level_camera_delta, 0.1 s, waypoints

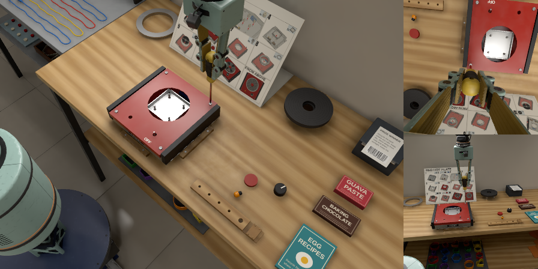R 25 724 692, 0 100 0, -71 0 70, 30. Base. Camera 947, 0 84 55, 100 0 0

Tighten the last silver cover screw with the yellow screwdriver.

R501500499500444500490 B500500500
